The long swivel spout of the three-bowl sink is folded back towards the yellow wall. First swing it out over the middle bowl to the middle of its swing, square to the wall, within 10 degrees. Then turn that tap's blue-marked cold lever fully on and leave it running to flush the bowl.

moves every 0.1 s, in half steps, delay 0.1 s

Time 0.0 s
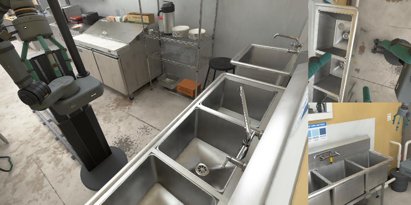C538 R402565390515595472403509480128e342526417

hold
B504500503
B514500510
B528501519
B542501527
B552500534
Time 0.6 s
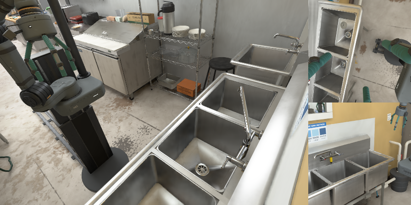C538 R410564388516595473403509476128e347526413

B558499538
B561497540
B560495540
B555494538
B546493532
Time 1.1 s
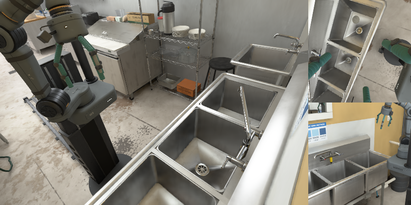C538 R445565375519595475408509462128e377526393

B535494524
B522496515
B509498506
hold
hold
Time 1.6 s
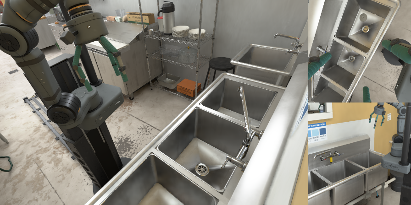C538 R459565370521595477411509456128e394526382

hold
hold
hold
hold
hold
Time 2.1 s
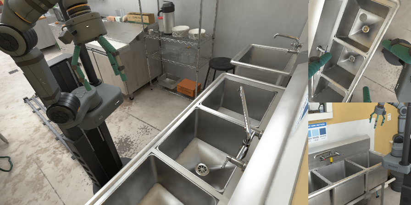C538 R459565370521595477411509456128e393526382

hold
hold
R517506507501502497460
R535512516501502493460
R562520529502504490460
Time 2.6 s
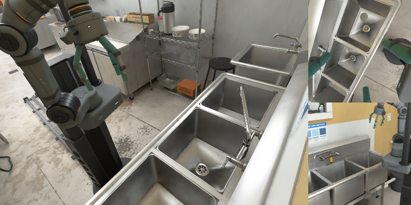C538 R461566371522595477410511457127e394526382

R584526538502508486460
R596530543502510486460e550500515
R599532546504510485460e555502519
R597532545504510482464e557506516
R600530543504510482500
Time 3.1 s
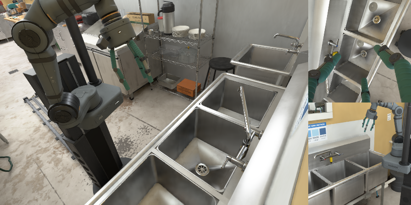C538 R484573382531592476409522465086e407526384

R603532544505512484500
R603532544508512485500
R600532543508512485500
R599534542506514486500
R600534543507514487500
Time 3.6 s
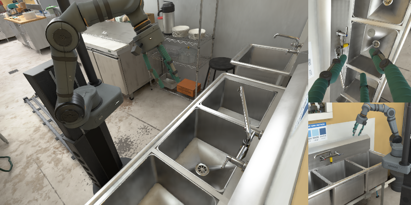C538 R511582394540589477409535477064e426529390

R602534542507514487500
R601536541507514487500
R599536542508514489500e585546535
R599536542508514489500
R600538539508514489500
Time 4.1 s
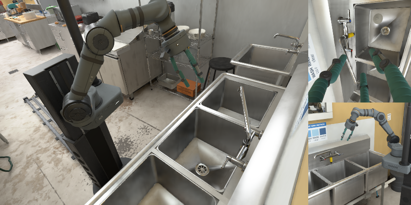C538 R538592406544587477410544492064e450538400

R602538538508514489500
R601540536509516491500
R601542536509516491500
R600544534509514491500
R598546534509514491500
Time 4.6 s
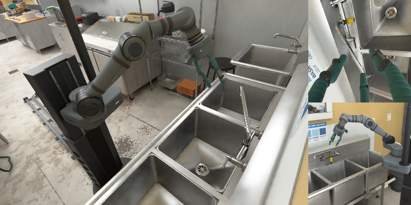C538 R565603416547586477414549509064e475551410

R598550529509516491500
R595554524507516492500
R588556518508514494500
R563546509506510495500
R538534499504508494500
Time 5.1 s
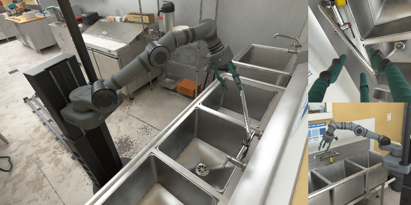C538 R589618423547585478418552525064e497567422

R517514494502504495500
R506504495
hold
hold
R511510495
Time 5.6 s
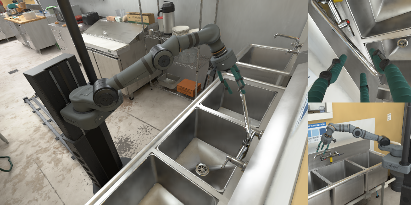C538 R592621423548585477420553527064e501571424

R520520490500502500500
R529534487
R532542488500502500500
R533544486
R531542486499502498460
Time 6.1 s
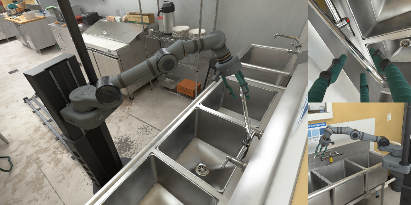C538 R598629420548585477420553529064e506576425

R526538489499500498460
R519530493500500500460
R511516495500500500460
R504504498499498498464
R490498503499494498500
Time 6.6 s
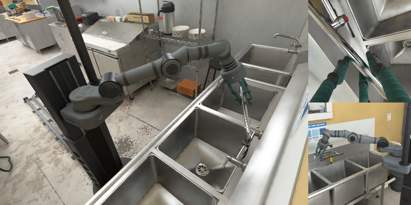C538 R603637418548585477420553529040e510583427

R477498503500488500500
R466496504502482499500
R454498506502476499500
R445498506501472502500
R437496503502470504500
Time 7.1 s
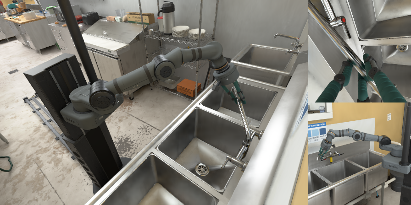C538 R596637420552584484417554515027e502580418

R432496499502468504500
R428496494504466503500
R425496489502466504500
R428494482502466504500
R431494479502468504500
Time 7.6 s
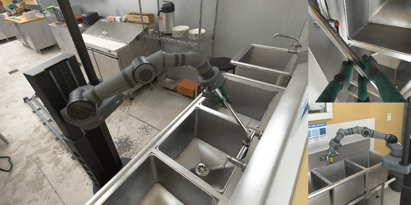C538 R578637420555584502417555487026e482575404

R433494473500468504500
R433494469500468504500
R435494465499468503500
R438494462499468503500
R442494456499468503500
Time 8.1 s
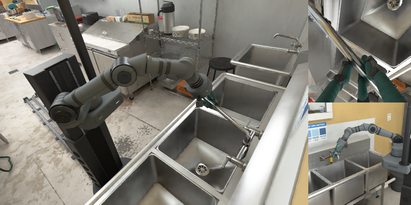C538 R560637415551584521426555460026e466568393

R445494454499470503500
R456492457499476503500
R469492464497482504516
R483492475497492504500
hold
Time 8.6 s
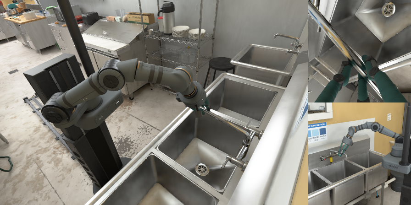C538 R549637405544584533439554442030e458565383

hold
hold
hold
hold
hold
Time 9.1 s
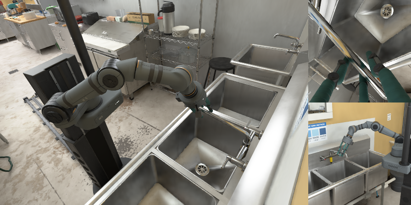C538 R548636405543585532438553442045e458564382

hold
R491486496500500500513
R482468487
R473446478
R467434474
R464432469494500501500
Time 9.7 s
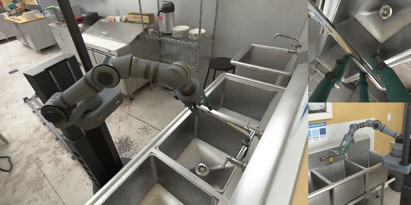C538 R545630402543584532438553442055e454560381

R466440463485498501500
R473466451476496501500
R484494437467496501500
R494522431463496503500
R501538436463496503460e509514509
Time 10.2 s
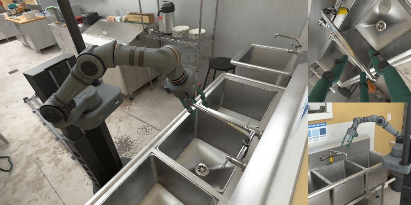C538 R537618390543589518439543433058e446550380

R508550440462496501460
R510552444462496499460
R511554447462498499460
R514556448462498501460
R516558452462496501467
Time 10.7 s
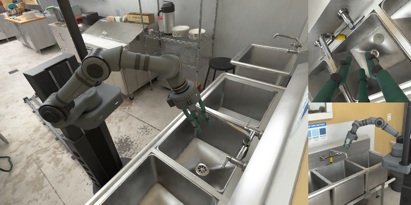C538 R538630374542590489442517421033e449555383

R517558453462496499500
R516558456462496499500
R517558458462496499500e524562521
R519558459462496499500e527576522
R520558461462498501500
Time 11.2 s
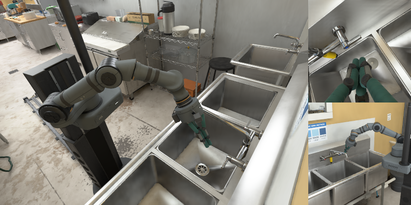C538 R542646361542582460445488417002e456567388

R519548470469498500500
R515540477475498499500
R507522487
hold
hold
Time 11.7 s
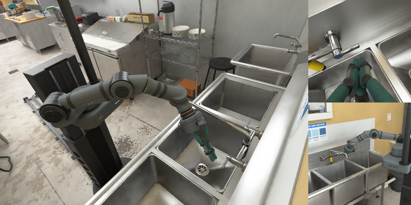C538 R547657354542570442446468422002e461582391

hold
hold
R500502500
R500502500
hold
hold
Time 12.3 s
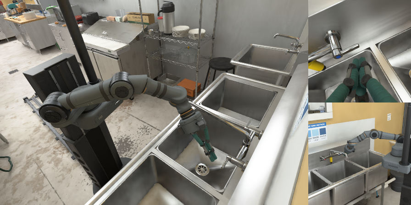C538 R547657354542570442446468422002e461582391

R509508491
R519518479
R526524471
R526522471
R521510476
